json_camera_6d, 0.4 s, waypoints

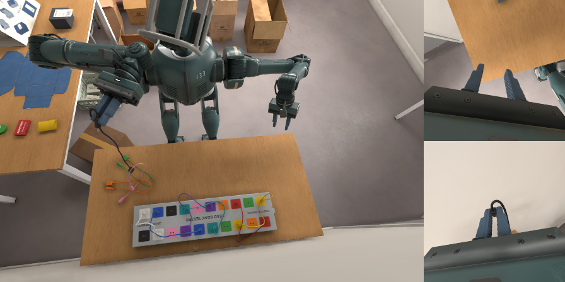R -282 -55 519, -38 88 -30, -93 -35 13, 11. L 303 -69 908, 12 68 72, -86 -29 42, 42. Base. Camera 1045, 4 -41 -91
{"right": {"position": [-0.282, -0.055, 0.519], "rotation": [-0.007, -0.327, -0.945, -0.926, -0.354, 0.129], "gripper": 0.011}, "left": {"position": [0.303, -0.069, 0.908], "rotation": [-0.498, 0.670, -0.551, -0.859, -0.294, 0.418], "gripper": 0.042}, "base": [0.000, 0.000, 0.000]}

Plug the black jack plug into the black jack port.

{"right": {"position": [-0.282, -0.055, 0.519], "rotation": [-0.007, -0.326, -0.945, -0.927, -0.353, 0.128], "gripper": 0.000}, "left": {"position": [0.303, -0.069, 0.908], "rotation": [-0.498, 0.670, -0.551, -0.859, -0.294, 0.418], "gripper": 0.042}, "base": [0.000, 0.000, 0.000]}
